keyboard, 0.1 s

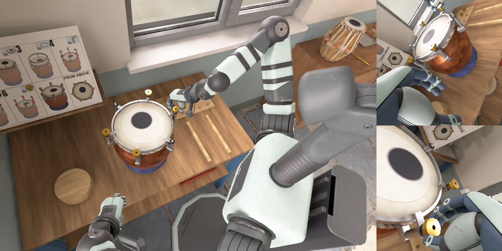R 43 722 547, 0 100 0, -83 0 56, 19, tips 10 22 104, 21 54 105, 6 54 105, -8 34 50. L -105 690 131, 3 100 0, 9 0 -100, 43, tips 13 -12 105, 20 -67 105, 5 -67 105, -8 -34 55. Base. Camera 1012, 11 83 54, 99 -13 0

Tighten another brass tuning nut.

R> d1 s1 e3 x15 thumb 0 3 -2 index 0 -2 -1 middle 0 -2 -1 L> x1
